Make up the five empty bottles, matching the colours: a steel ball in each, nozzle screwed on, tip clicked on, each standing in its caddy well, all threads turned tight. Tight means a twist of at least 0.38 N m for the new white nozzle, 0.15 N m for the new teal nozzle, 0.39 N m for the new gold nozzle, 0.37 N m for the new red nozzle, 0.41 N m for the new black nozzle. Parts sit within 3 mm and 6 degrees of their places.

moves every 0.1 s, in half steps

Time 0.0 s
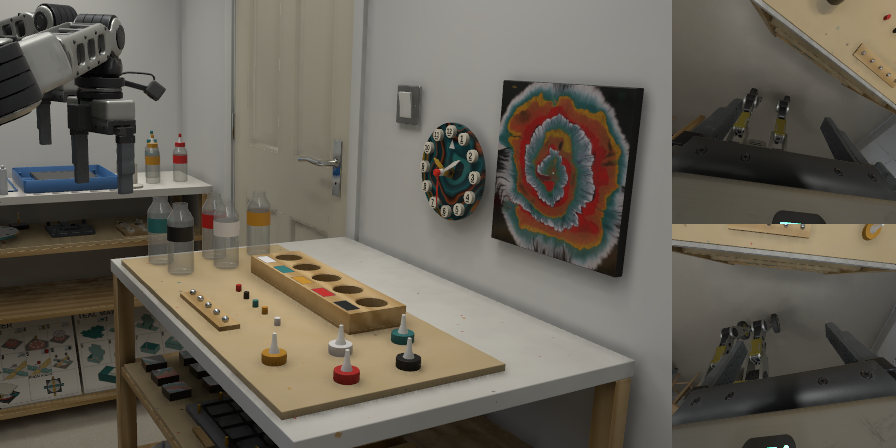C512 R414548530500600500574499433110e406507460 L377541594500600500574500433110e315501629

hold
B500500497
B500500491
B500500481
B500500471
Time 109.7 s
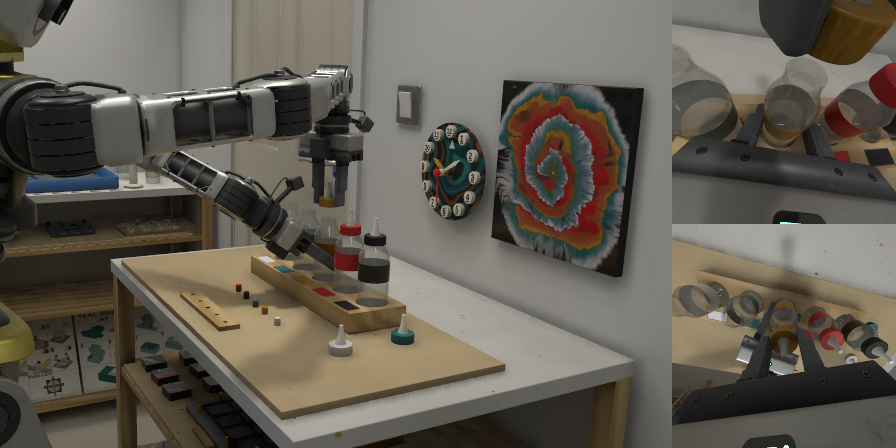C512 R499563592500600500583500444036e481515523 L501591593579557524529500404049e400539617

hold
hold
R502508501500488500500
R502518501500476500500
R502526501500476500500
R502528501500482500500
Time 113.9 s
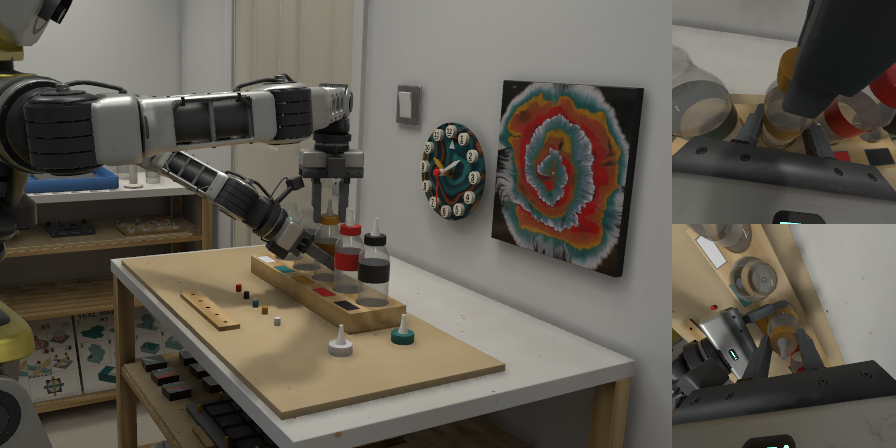C512 R499571592500600500599500514036e481517523 L501591593579557524529500404049e400539617

hold
R500502500501504503500
hold
hold
R500502500500500500511
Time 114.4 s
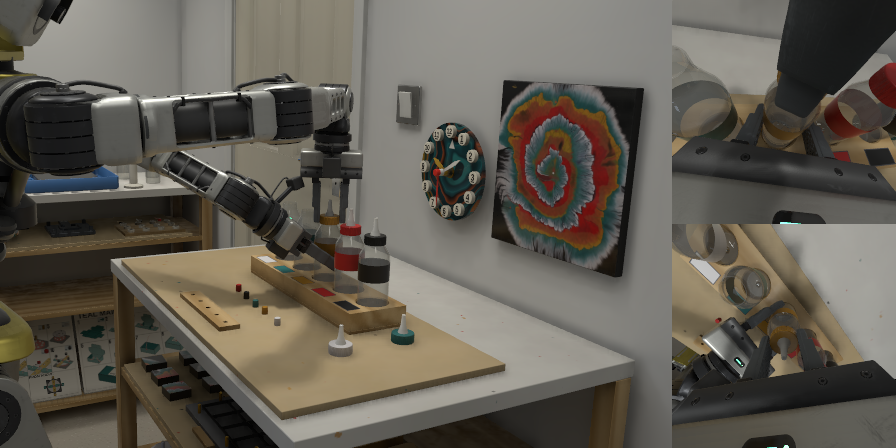C512 R499571592500600500600500503036e481517522 L501591593578557524529500404049e400539617

hold
hold
hold
R500500500499492502500
R500500500500454500500
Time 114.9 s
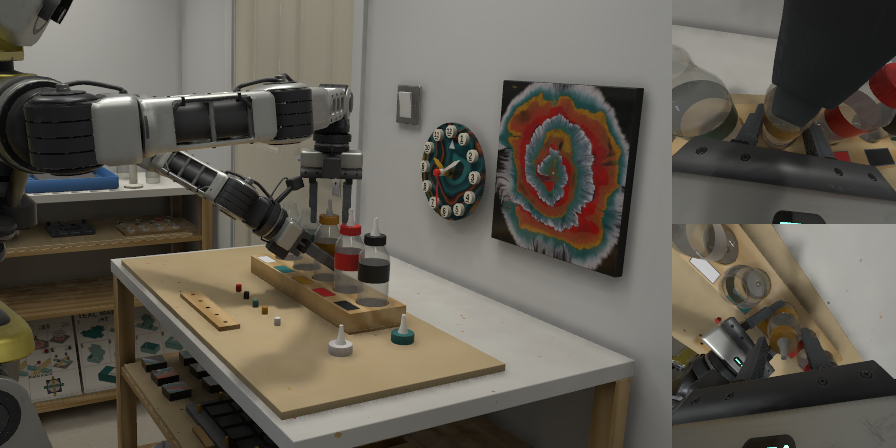C512 R499571592500600500600500505047e481517523 L501591593579557524529500404049e400539617

R501502503502412501500
R502502501502392501500
R500500500500388500500
R500500500501388498500
R499500502501388498500
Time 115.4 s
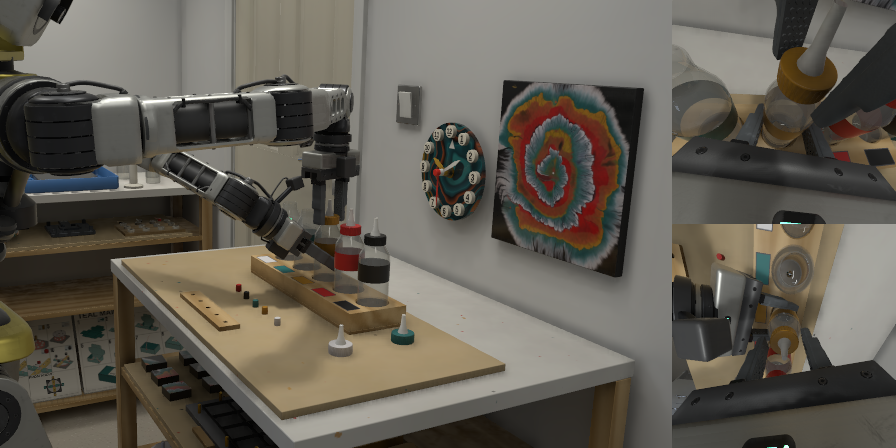C512 R499571592500600500555500583047e481518522 L501591593579557524529500404049e400539617

R502502501500388500500
R502502501500388500500
R500500500500388500500
R500500500500388500500
R500500500500388500500
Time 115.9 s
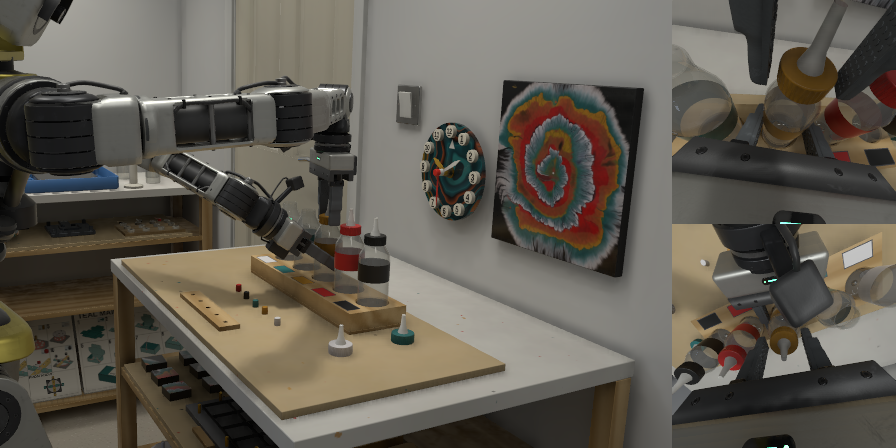C512 R499571592500600500456500590047e481518523 L501591593579557524529500404049e400539617

R500500500502388501500
R502500501502388501500
R502502501500388500500
R500500500501388498500
R500500500501388498500
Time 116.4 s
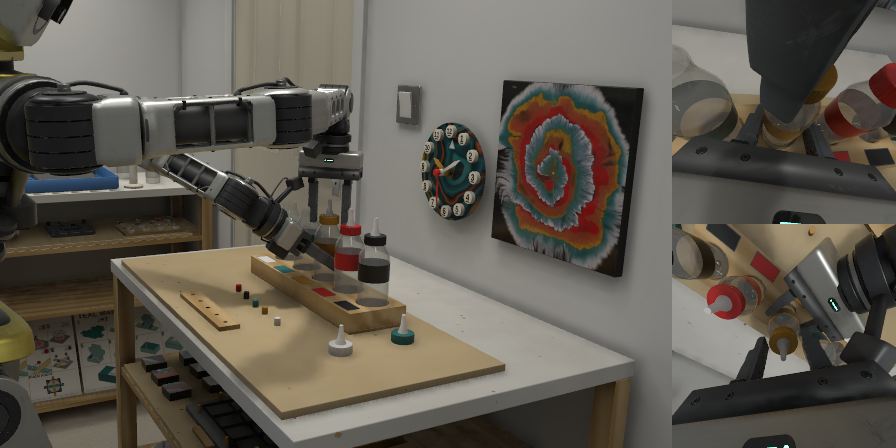C512 R499571592500600500400500507047e481518523 L501591593579557524529500404049e400539617

R503500499500388500500
R502502501500388500500
R500502500502388501500
R500500500500396500500
R500500500500434500500
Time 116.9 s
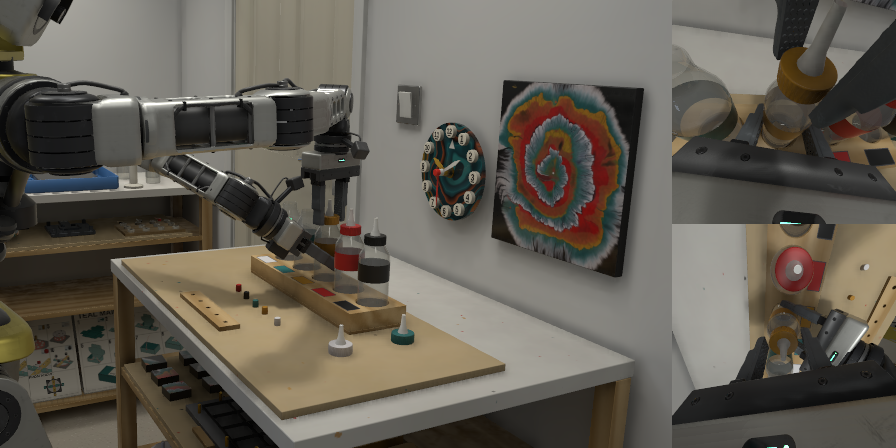C512 R499571592500600500442500419047e482519522 L501591593579557524529500404049e400539617

hold
hold
R502500501500500500478
hold
hold
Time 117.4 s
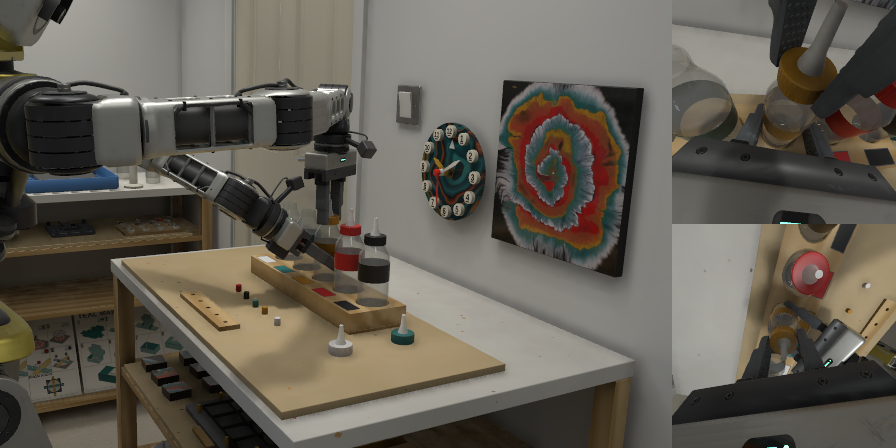C512 R499571592500600500451500413036e481519523 L501591593579557524529500404049e400539617

hold
R500500500500508500500
R500500500500546500500
R500502500500586500500
R500502500499606502500
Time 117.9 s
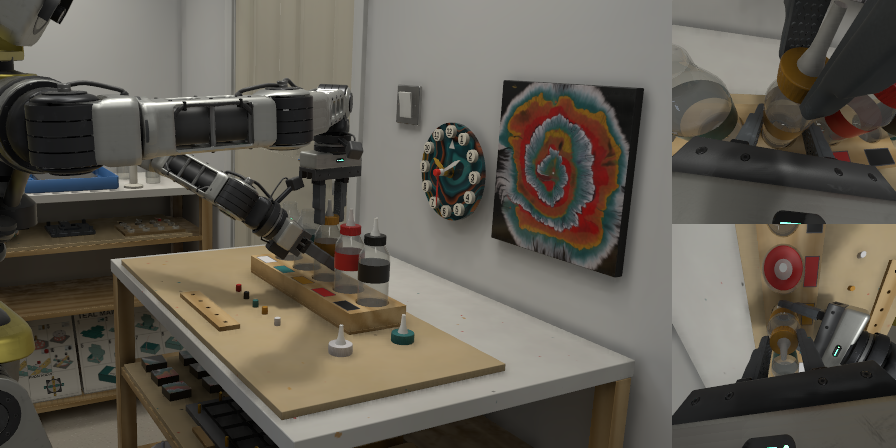C512 R499571592500600500419500441036e482519522 L501591593579557524529500404049e400539617

R500502500499610502500
R500502500499610502500
R500502500499610502500
R500502500499610502500
R500502500499608502500
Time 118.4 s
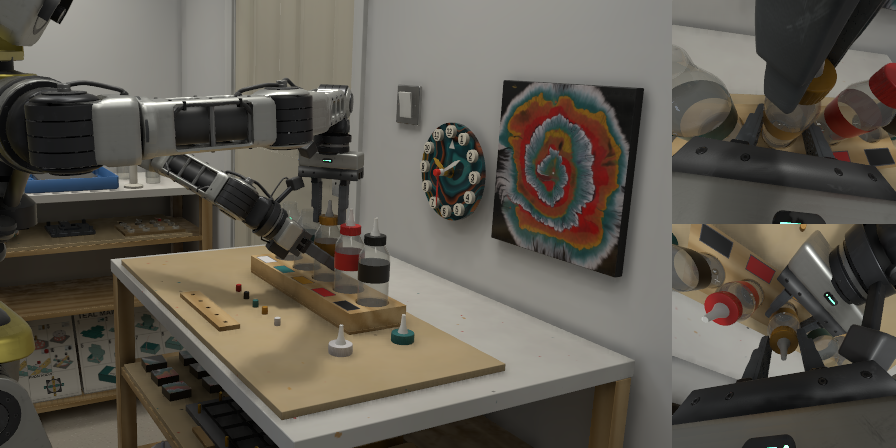C512 R499571592500600500408500538036e481519523 L501591593579557524529500404049e400539617

R500502500499608502500
R500502500500610500500
R500502500500610500500
R500502500499610502500
R500502500499610502500
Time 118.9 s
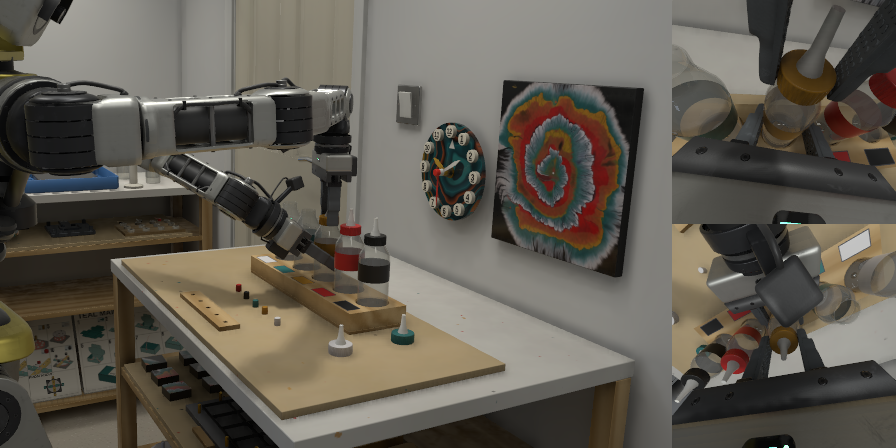C512 R499571592500600500484500599036e481519523 L501591593579557524529500404049e400539617

R500502500500610500500
R500500500500610500500
R500500500500610500500
R499500502500610500500e499492502
R499500502502602501500
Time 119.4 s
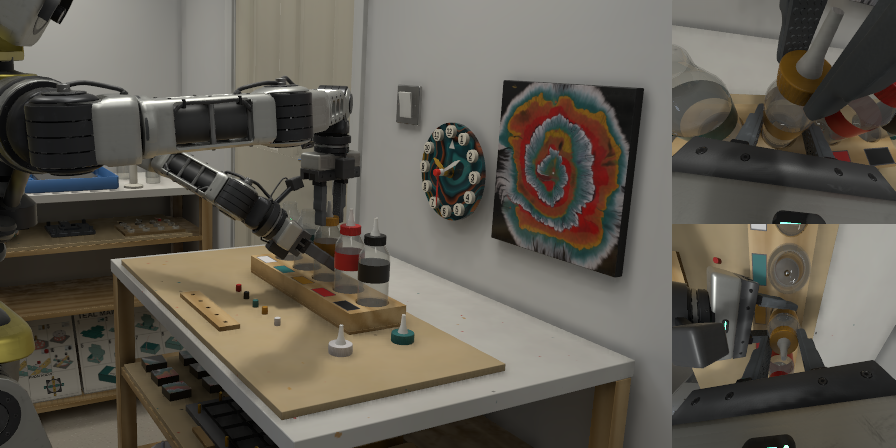C512 R499572592500600500574500567036e481518523 L501591593579557523528500404049e400539617

R502500501502566501500
R502500501502528501500
hold
R502500501500508500500
hold
hold
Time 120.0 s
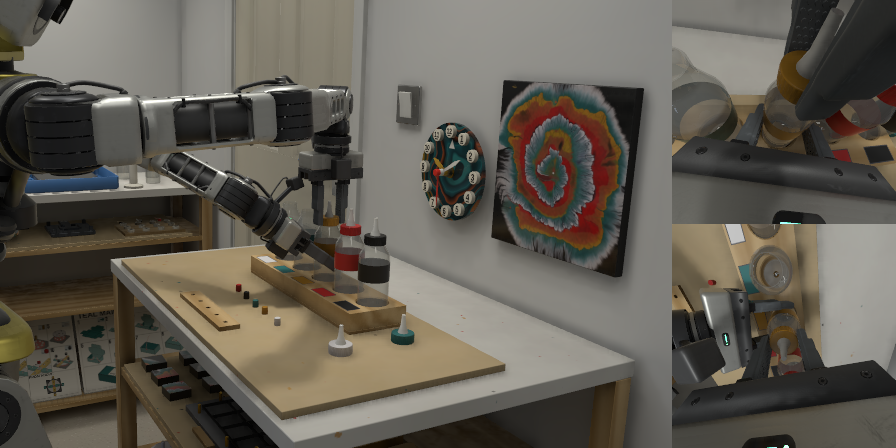C512 R499572592500600500585500553036e481518522 L501591593579557522526500404049e399539618

R502500501500506500514 L500506500500494500512
hold
hold
hold
R498498499
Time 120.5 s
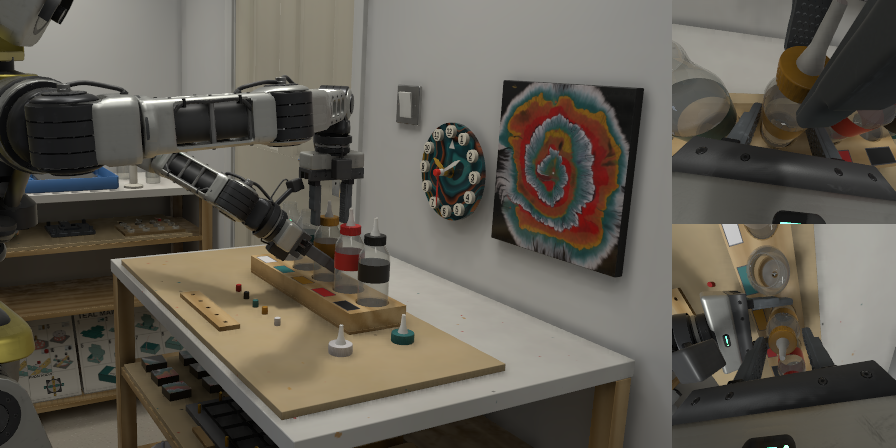C512 R500572592500600500586500551050e481518523 L501592593579557523528500404061e400539617

R498488499 L496496500
R500474500 L489492498
R500452500500494500503 L480484495
R499438494500482500500 L470478491
R502446478500462500500 L461470488
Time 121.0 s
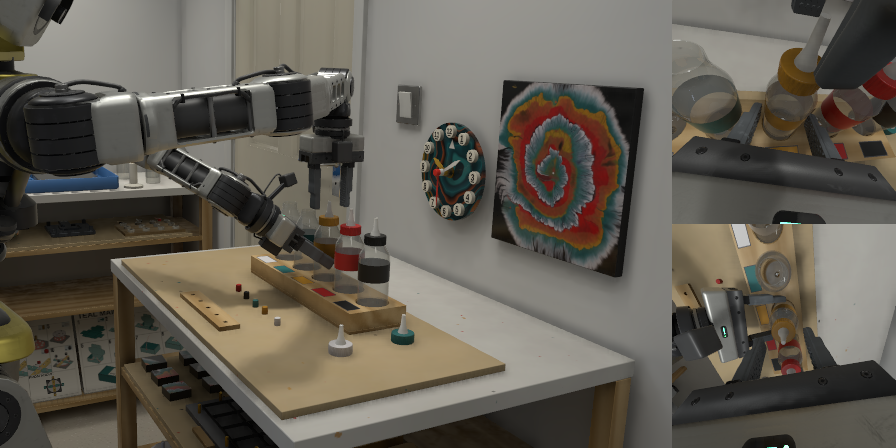C512 R499562592500600500583500556053e481513522 L497589592579557524529500404061e398538620

R505466458500444500500 L453466485
R507490439500430500500 L451464484e478478524
R507508424500422500500 L451464484e483472520
R507522413500420500500 L457468486e486478515
R508532406500420500500 L467476489
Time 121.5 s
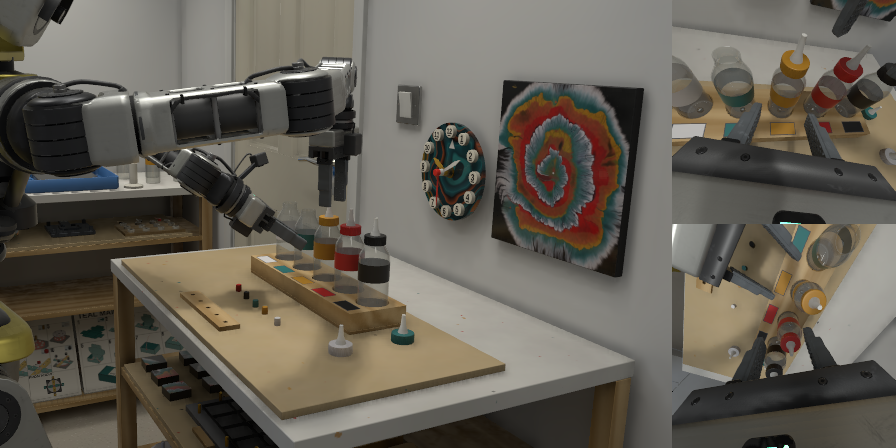C512 R501560575501600500533500594053e490512504 L484579588579557524529500404061e392532626

R508536402499422502500 L478484494
R508536402499422502500 L486490496
R508534402500422500500
R508536402500422500500
R506542405500420500500
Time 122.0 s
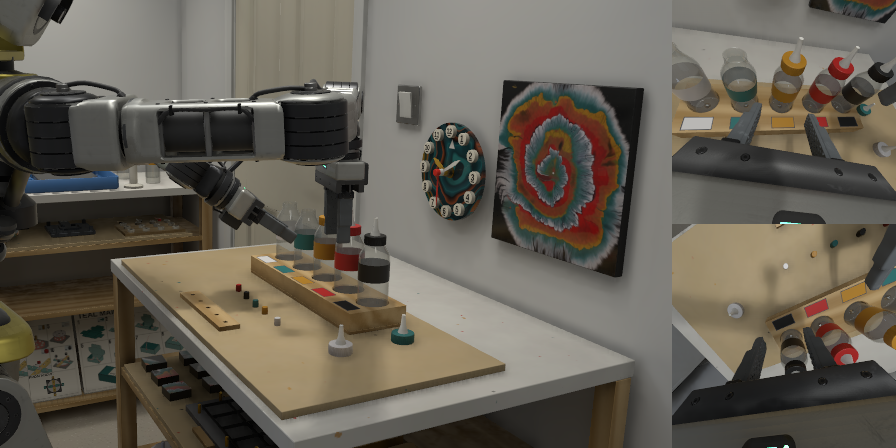C512 R503570548500600501461500592053e493518477 L481577587579557524529500404061e391531627

R508548411500418500500
R507558415498418499500
R508568423498420499500e482516433
R505570435499424502500 L500500500
R504566448499432502500
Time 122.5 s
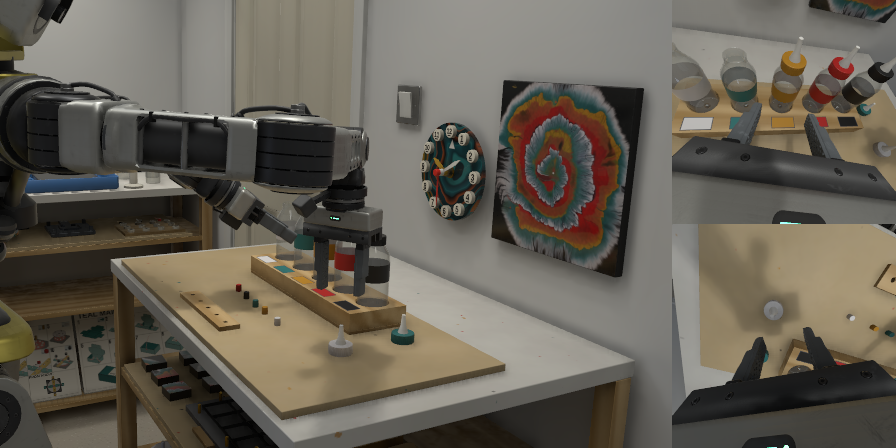C512 R504586526500600500409500542053e489524457 L481577587579557524529500404061e391531627

R503552464500452500500
R503532480500470500500
R501514491500486500500
hold
R500500500
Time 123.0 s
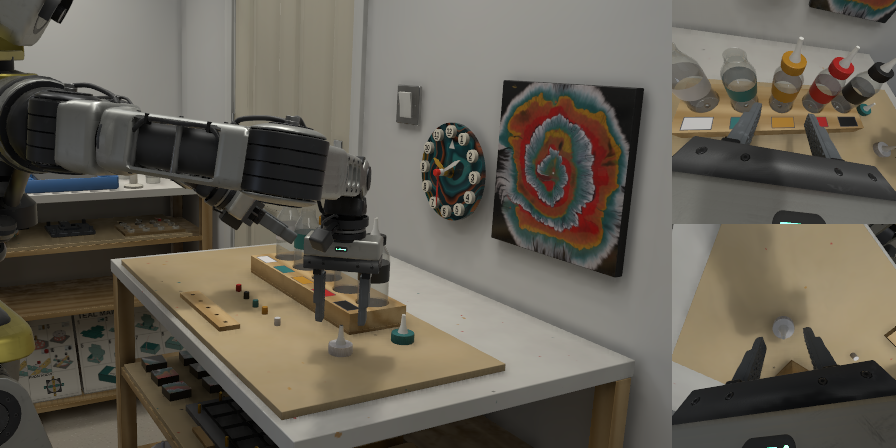C512 R505594521500600500401500517053e487526452 L481577587579557524529500404061e391531627

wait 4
R499498502
hold
hold
hold
R500512500
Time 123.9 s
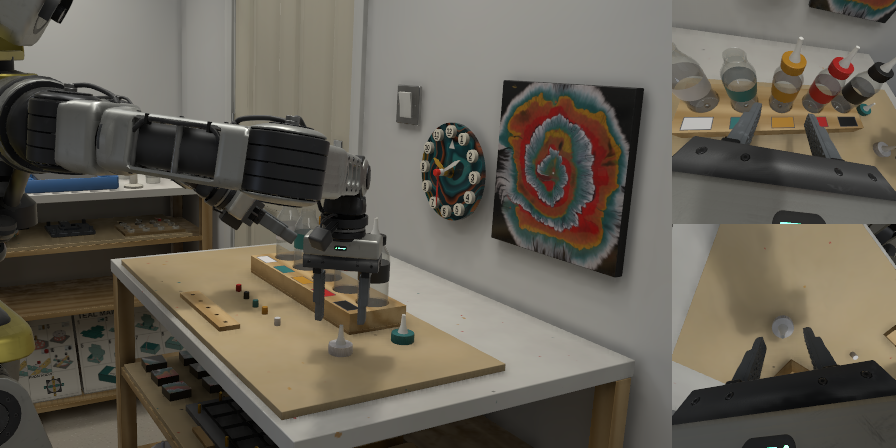C512 R505594521500600500402500517053e487526453 L481577587579557524529500404061e391531627

R503526499
R503542499
R502550501
R500544500
R500532500
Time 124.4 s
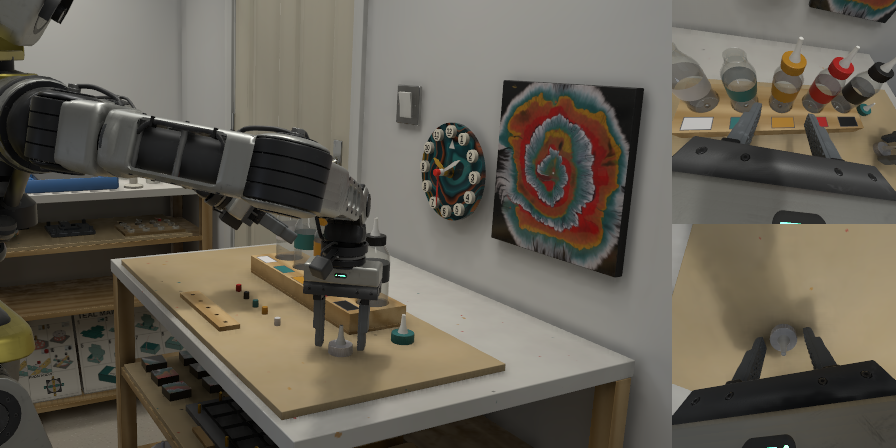C512 R505605521499600500402500517053e488529454 L481577587579557524529500404061e391531627

R500516500
hold
hold
R500498500500498500472
hold
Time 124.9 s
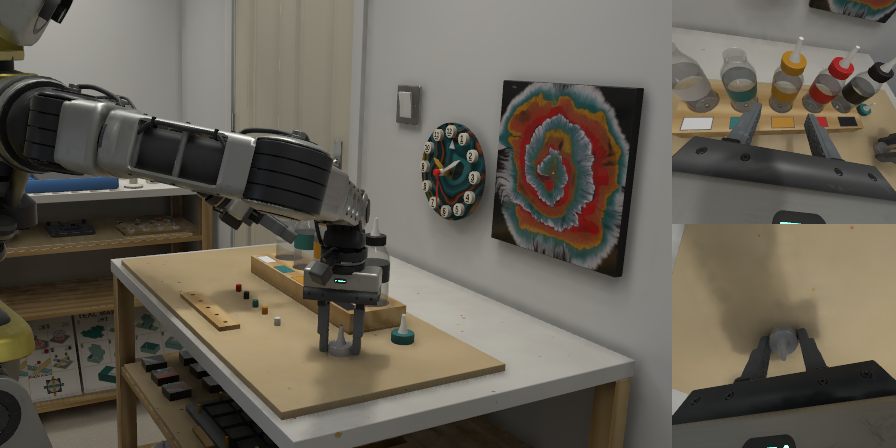C512 R505606521500600500401500517036e488530455 L481577587579557524529500404061e391531627

hold
hold
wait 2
R500488500
R502472501500498500500
R502456508500484500500
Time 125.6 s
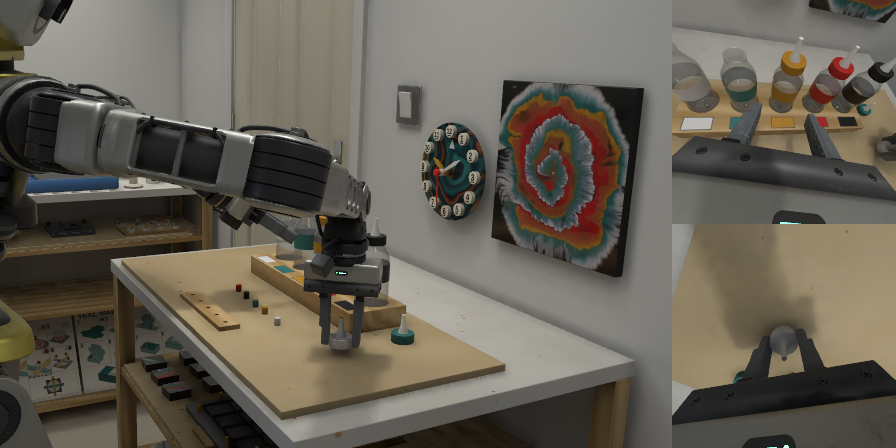C512 R505602522500600500401500515036e488529454 L481577587579557524529500404061e391531627

R501448514500464500500
R502448520500434500500e505482510
R503452523500410500500e508478517
R501452524500398500500
R502448527500394500500
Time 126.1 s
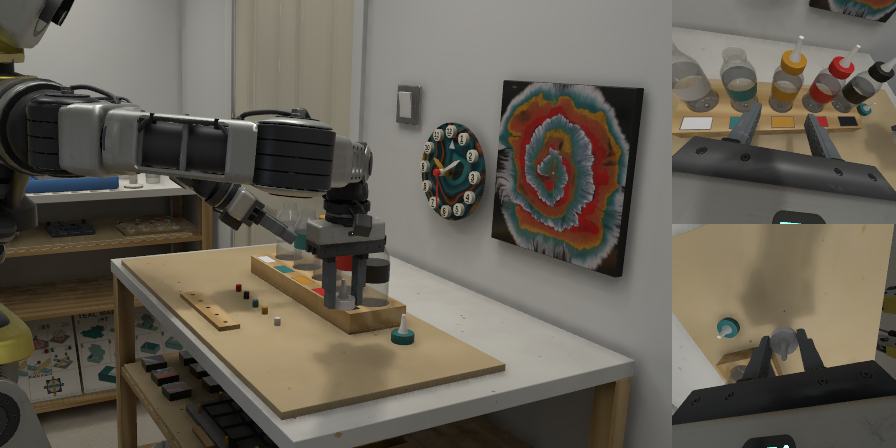C512 R506588527500600500417500445036e489524457 L481577587579557524529500404061e391532627

R505444531500392500500
R504440535500392500500
R502438534500392500500
R502436534500392500500
R504438535500392500500e507474535
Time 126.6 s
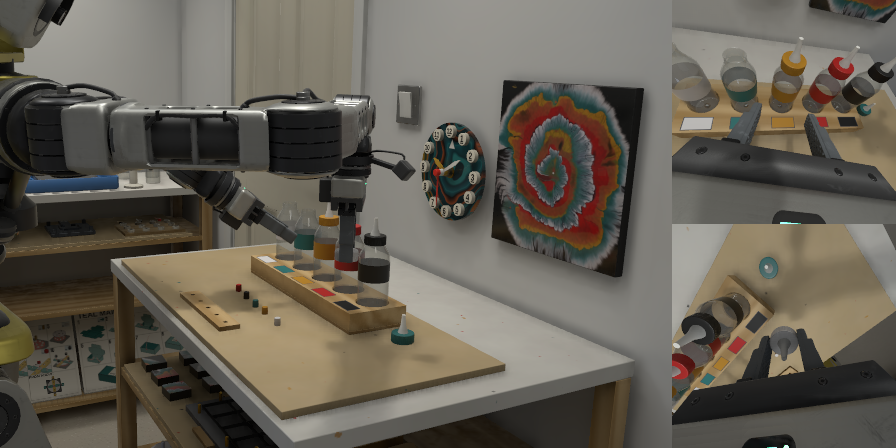C512 R507571536500600500502500400036e491520465 L481577587579557524529500404061e391532627

R504438535500390500500e506472536
R504438535500390500500e504474535
R503442533500396500500
R502452527500418500500
R503466518500444500500
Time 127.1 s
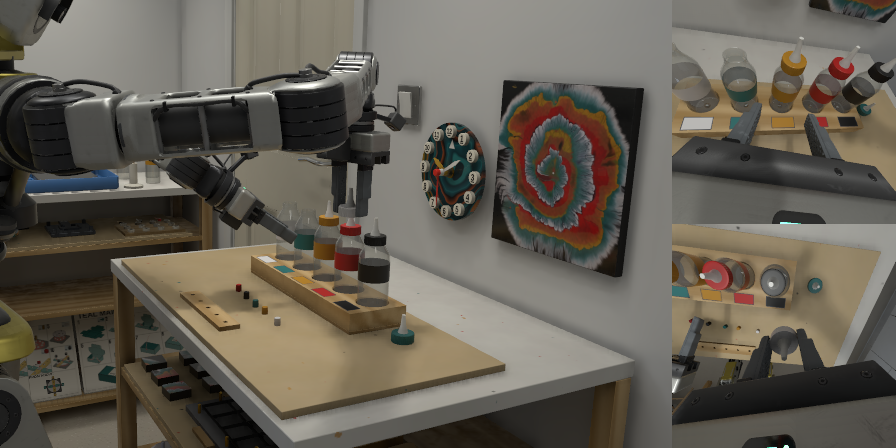C512 R507556545500600500578500438036e493514475 L481577587579557524529500404061e391531627

R502484508500470500500
hold
hold
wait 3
R500502500
hold
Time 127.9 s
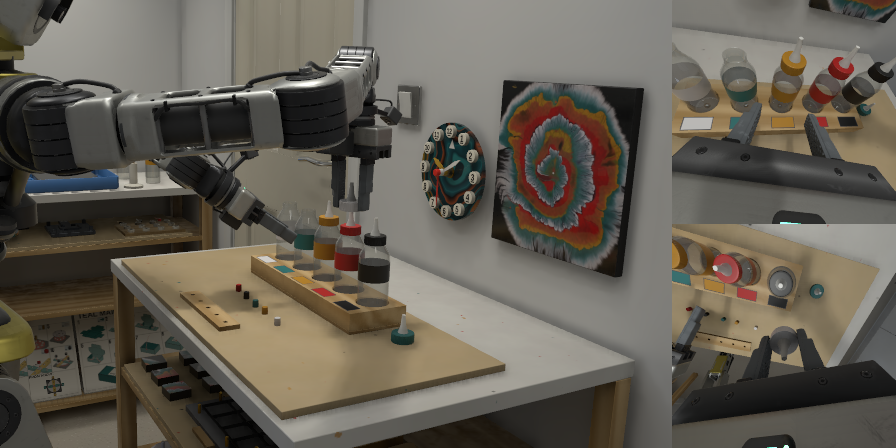C512 R508555545500600500583500445036e493513476 L481577587579557524529500404061e391531627

hold
hold
B500500504
B500500516
R500500500 B500500532
R499500502 L498500503 B500500548
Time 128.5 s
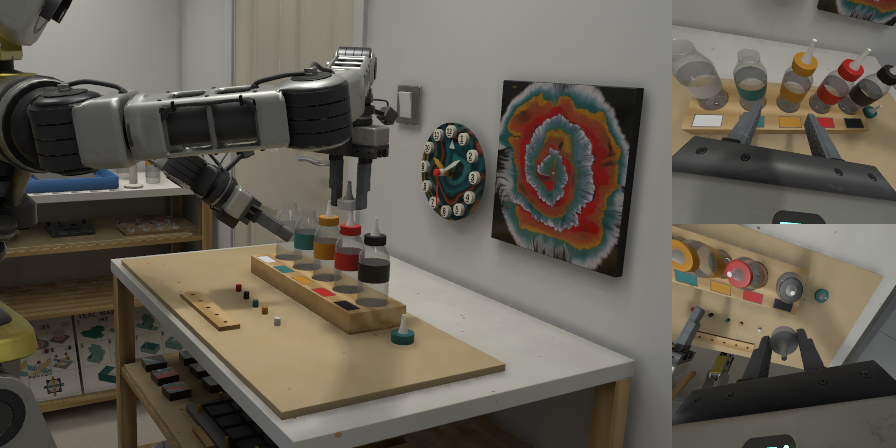C512 R506556551500600500586500449036e494513482 L478577592577557527533500406061e385531627

R498500503 B500500559
B500500566
B500500567
B500500563
B500500554
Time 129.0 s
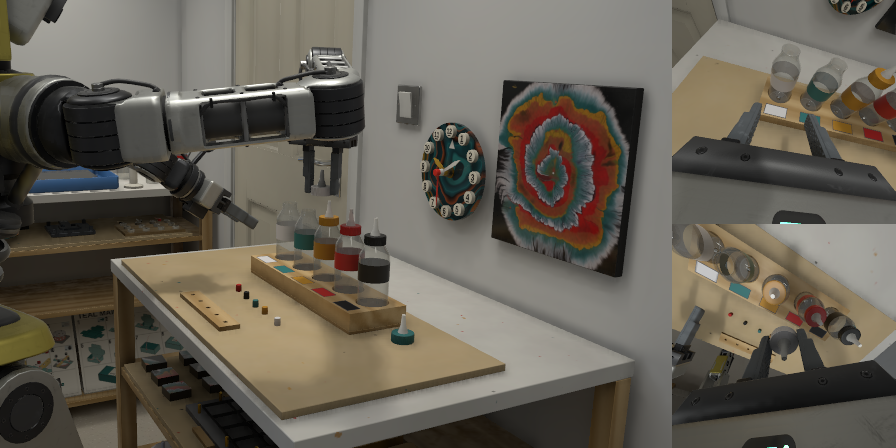C512 R494556582500600499595500470036e499513512 L457577615569557545555500416061e359531627

B500500541
B500500525
R501500498 L501500498 B500500510
R502500497 L504500498
hold
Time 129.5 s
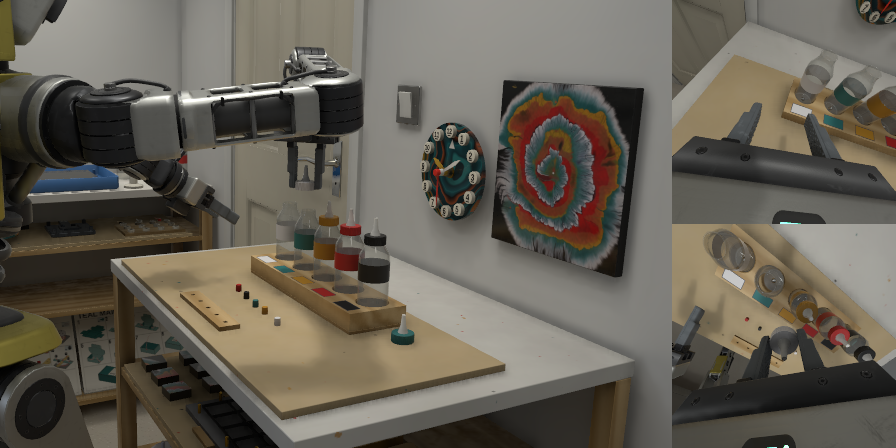C512 R488556592500600500598500478036e499513522 L448577621565557550561500421061e350531626

L500500500
hold
hold
hold
R498496511 L504496500500502500500
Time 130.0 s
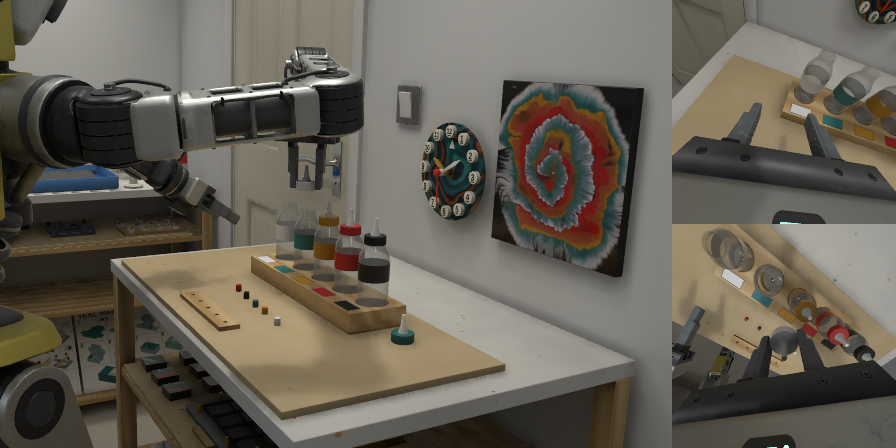C512 R488555592500600500598500478036e499513522 L449577621565557550561500421061e350531626

R493492526500502500500 L512494500500504500500
R485500552500506500500 L527498502500508500500
R479512576500510500500 L543504503500510500500
R474522592500510500500 L559512503500516500500
R474526596501510498500 L565518505500520500500
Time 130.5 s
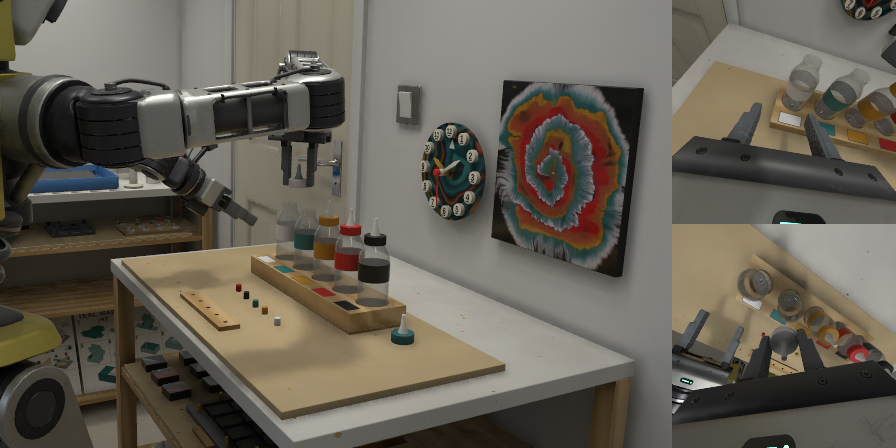C512 R483558610500600499596500472036e493513537 L459578622570557543553500415061e354531624

R474528592503510499500 L559520503500518500500e533500488
R477526584503508499500 L547516500500514500500
R483520562501506498500 L532512501500510500500
R489512540501504498500 L521508501500506500500
R496504518
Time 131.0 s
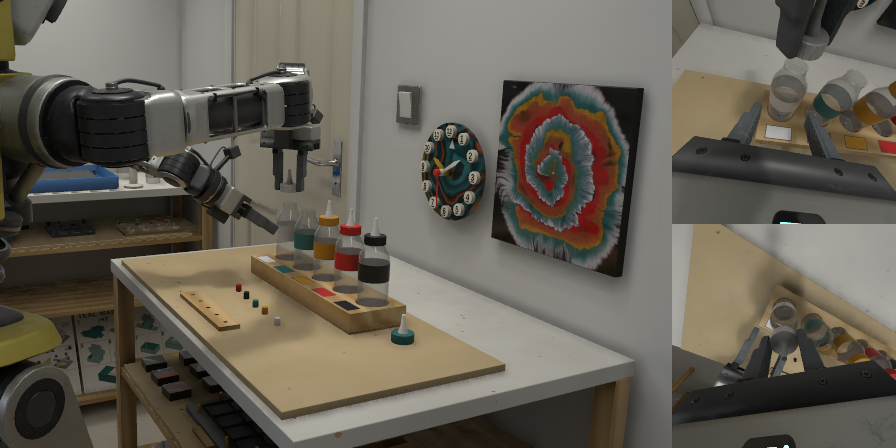C512 R479563627500600500594500466036e479515555 L469581622573557536544500410061e361532621

hold
hold
R500500500
L502502501
L507506504
L515512507
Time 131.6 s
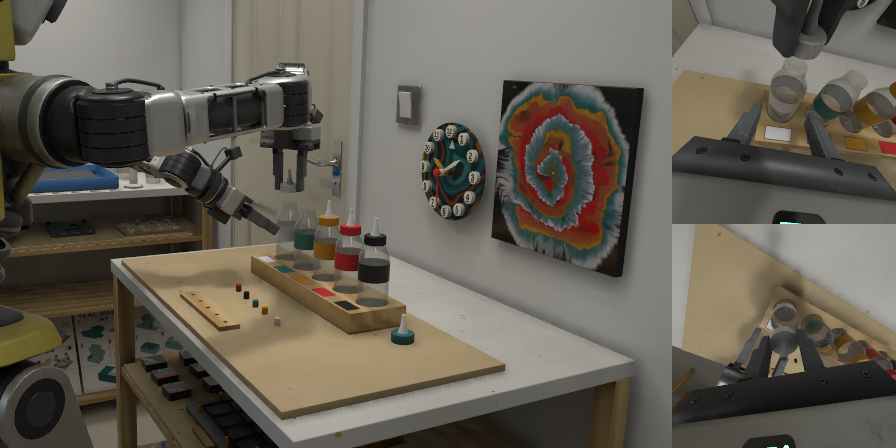C512 R479563627500600500594500466036e479515555 L470582622574557536544500410061e362533621

L525520513
L535528519
L541534521
L540532520
L528524515
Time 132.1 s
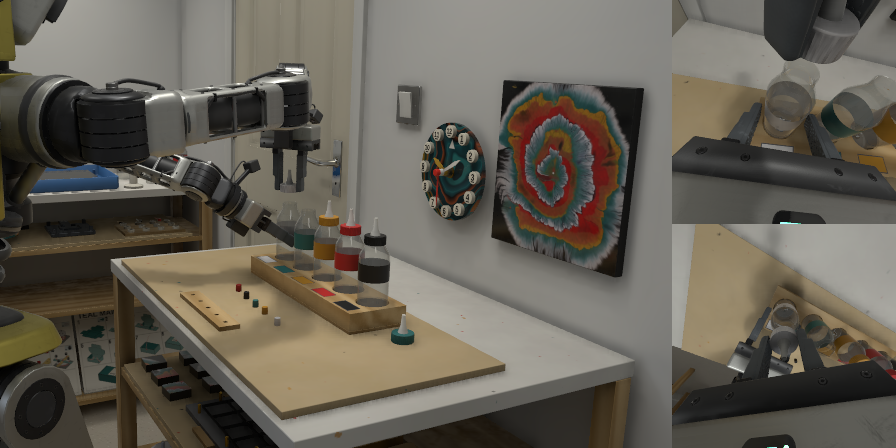C512 R479563627500600500594500466036e479515555 L479589627573557536544500410061e370537616

L518514509
L509506505
hold
hold
L500500500498500499481
